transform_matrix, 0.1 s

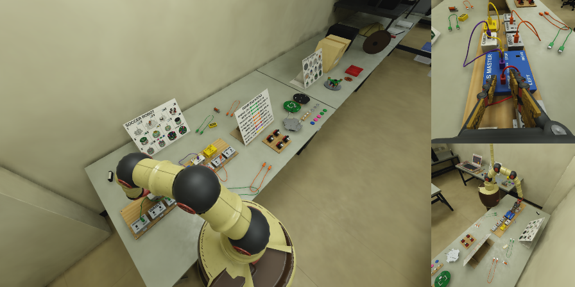R 541 -1 79, -4 -79 -61, -100 4 1, 31. Base. Camera 34 143 1083, 44 -42 -79, -69 -72 1
matrix: -0.012 -0.999 -0.037 0.541 -0.615 0.036 -0.788 -0.001 0.788 0.013 -0.615 0.079; gripper: 0.031
base: 0.000 0.000 0.000

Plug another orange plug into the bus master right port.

matrix: -0.011 -0.999 -0.037 0.541 -0.615 0.036 -0.788 0.004 0.788 0.014 -0.615 0.083
